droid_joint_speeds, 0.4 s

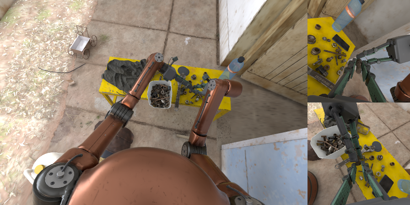R joints 42 -6 16 111 13 -111 112, 687 -186 612, 37 37 -85, 91 -35 24, 20. L joints 63 4 -8 60 76 -88 150, 702 -144 617, -23 -87 -43, -77 -11 62, 21. Torso joints 158. Camera 249 8 1421, 36 5 -93, 15 -99 0

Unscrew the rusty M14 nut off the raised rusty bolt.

[0.00, 0.00, 0.00, 0.00, 0.00, 0.00, 0.00, 1.00, 0.01, 0.00, 0.00, -0.02, 0.01, -0.01, -0.01, 0.77, 0.000]
